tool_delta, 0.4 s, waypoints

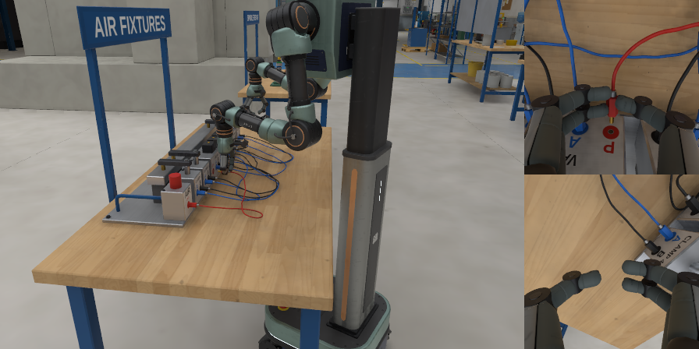R -33 453 1941, 0 100 0, -84 0 -54, 23, tips 0 -21 129, 12 19 131, -12 19 131. L -134 548 1419, 1 100 9, -15 10 -98, 5, tips 0 12 131, 12 -8 131, -12 -10 131. Base. Camera 584, 0 37 93, 100 1 0

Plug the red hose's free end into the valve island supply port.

R500500500500500500501t500500500i500500500m500501500 L493500501501500501495t500475479i500519487m500524481 B500500500
